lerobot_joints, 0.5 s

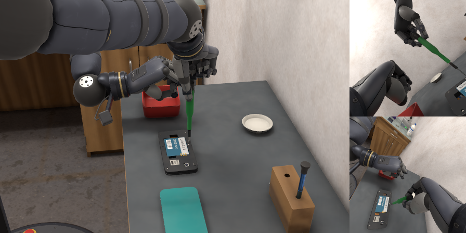R joints 67 43 -95 99 85 -37 -31, 483 -85 1024, 7 0 -100, 16 99 1, 1, tips 16 37 124, 15 62 125, 7 45 63, -10 43 56, -22 42 51. L joints 17 11 -82 74 -78 -88 105, 474 34 961, 83 26 -49, -51 2 -86, 0, tips 21 -44 81, 17 -48 124, 6 -44 74, -10 -40 66, -23 -38 60. Torso joints 920. Base. Camera 509 -868 1489, -6 83 -56, 100 7 -1
{"right_j1.pos": 67.1, "right_j2.pos": 42.8, "right_j3.pos": -95.3, "right_j4.pos": 98.9, "right_j5.pos": 84.9, "right_j6.pos": -36.8, "right_j7.pos": -31.3, "right_grip.pos": 1, "right_thumb_x.pos": 15.7, "right_thumb_y.pos": 37.1, "right_thumb_z.pos": 123.9, "right_index_x.pos": 15.4, "right_index_y.pos": 61.6, "right_index_z.pos": 124.8, "right_middle_x.pos": 6.7, "right_middle_y.pos": 44.7, "right_middle_z.pos": 63.1, "right_ring_x.pos": -9.8, "right_ring_y.pos": 43.1, "right_ring_z.pos": 56.1, "right_little_x.pos": -21.8, "right_little_y.pos": 41.5, "right_little_z.pos": 50.9, "left_j1.pos": 17.5, "left_j2.pos": 10.6, "left_j3.pos": -82.4, "left_j4.pos": 73.7, "left_j5.pos": -78.1, "left_j6.pos": -88.3, "left_j7.pos": 104.9, "left_grip.pos": 0, "left_thumb_x.pos": 21.1, "left_thumb_y.pos": -44.0, "left_thumb_z.pos": 80.6, "left_index_x.pos": 17.2, "left_index_y.pos": -47.9, "left_index_z.pos": 124.4, "left_middle_x.pos": 6.1, "left_middle_y.pos": -43.7, "left_middle_z.pos": 74.1, "left_ring_x.pos": -10.2, "left_ring_y.pos": -40.4, "left_ring_z.pos": 66.4, "left_little_x.pos": -22.6, "left_little_y.pos": -38.3, "left_little_z.pos": 60.1, "t1.pos": 920.0, "forward.pos": 0.0, "left.pos": 0.0, "turn_left.pos": 0.0}

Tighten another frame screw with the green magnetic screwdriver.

{"right_j1.pos": 68.0, "right_j2.pos": 29.2, "right_j3.pos": -90.7, "right_j4.pos": 75.4, "right_j5.pos": 113.4, "right_j6.pos": -70.7, "right_j7.pos": -96.9, "right_grip.pos": 0, "right_thumb_x.pos": 18.2, "right_thumb_y.pos": 55.2, "right_thumb_z.pos": 116.8, "right_index_x.pos": 18.4, "right_index_y.pos": 43.9, "right_index_z.pos": 118.7, "right_middle_x.pos": 6.7, "right_middle_y.pos": 44.8, "right_middle_z.pos": 63.1, "right_ring_x.pos": -10.0, "right_ring_y.pos": 42.4, "right_ring_z.pos": 55.7, "right_little_x.pos": -21.2, "right_little_y.pos": 40.8, "right_little_z.pos": 51.5, "left_j1.pos": 17.5, "left_j2.pos": 10.6, "left_j3.pos": -82.4, "left_j4.pos": 73.6, "left_j5.pos": -78.1, "left_j6.pos": -88.3, "left_j7.pos": 105.0, "left_grip.pos": 0, "left_thumb_x.pos": 21.1, "left_thumb_y.pos": -43.9, "left_thumb_z.pos": 80.6, "left_index_x.pos": 16.8, "left_index_y.pos": -47.8, "left_index_z.pos": 125.0, "left_middle_x.pos": 5.9, "left_middle_y.pos": -43.9, "left_middle_z.pos": 74.8, "left_ring_x.pos": -9.9, "left_ring_y.pos": -40.3, "left_ring_z.pos": 66.1, "left_little_x.pos": -22.6, "left_little_y.pos": -38.4, "left_little_z.pos": 60.0, "t1.pos": 920.3, "forward.pos": 0.2, "left.pos": -0.1, "turn_left.pos": 0.0}
